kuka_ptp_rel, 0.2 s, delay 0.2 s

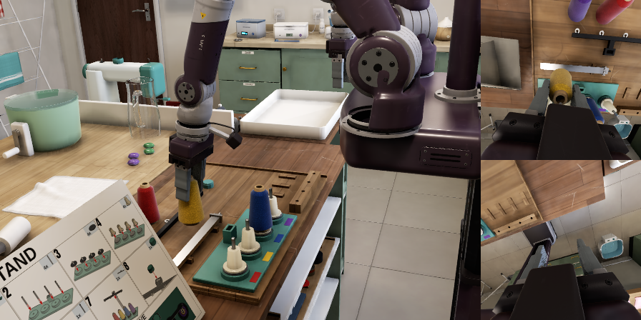R joints 51 4 36 113 0 28 -41, 245 -417 278, -1 1 -100, -17 -99 -1, 62. L joints -3 29 35 98 0 10 -3, 445 169 179, 15 -1 -99, -10 -100 -1, 43. Torso joints 904. Base. Camera -40 1059 650, 35 -86 -38, -93 -36 -4

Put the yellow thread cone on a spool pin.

R: PTP_REL {A1 -0.06, A2 0.31, A3 -0.69, A4 0.35, A5 -0.03, A6 0.05, A7 0.09}
L: PTP_REL {A1 -2.96, A2 -6.88, A3 2.70, A4 7.46, A5 0.23, A6 -3.25, A7 0.84}
L: GRIP(33.4)
SET_torso({t1 -1.0})
